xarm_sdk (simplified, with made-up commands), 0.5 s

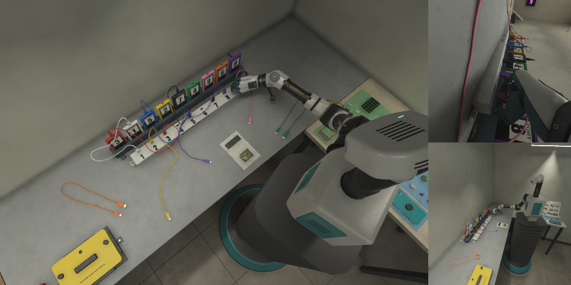R 551 -378 43, 84 -13 -52, 23 96 13, 5, tips 15 33 106, 18 61 109, 7 45 62, -10 43 56, -22 42 51. Base. Camera 180 305 1143, 22 -31 -93, -80 -60 1
arm.set_servo_cartesian([551.3, -378.1, 42.8, 166.2, 57.4, 154.7])
arm.set_gripper_position(45)
arm.move_thumb(15.0, 32.9, 105.9)
arm.move_index(18.1, 61.3, 109.2)
arm.move_middle(6.7, 44.7, 62.5)
arm.move_ring(-9.7, 42.6, 55.9)
arm.move_little(-21.5, 42.1, 50.7)
base.move(0.0, 0.0, 0.0)

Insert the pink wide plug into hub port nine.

arm.set_servo_cartesian([550.9, -378.9, 55.2, 169.8, 59.2, 157.3])
arm.set_gripper_position(103)
arm.move_thumb(17.0, 28.0, 106.4)
arm.move_index(17.7, 66.5, 107.9)
arm.move_middle(6.7, 42.7, 72.4)
arm.move_ring(-9.7, 40.4, 62.2)
arm.move_little(-21.5, 39.8, 54.8)
